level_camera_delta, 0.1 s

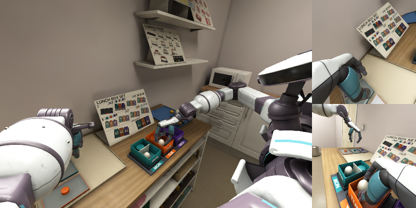R 74 556 686, -18 91 -39, -98 -16 6, 20, tips 21 30 153, 23 85 155, 9 55 79. L -328 472 495, 0 100 0, 41 0 -91, 43, tips 22 -26 153, 34 -90 155, 9 -90 154. Base. Camera 628, 3 41 91, 100 -7 0

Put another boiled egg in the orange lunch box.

R501515500500500500484t501507499i501492498m500500500 L500500500500500500501t500500500i500500499 B500500500
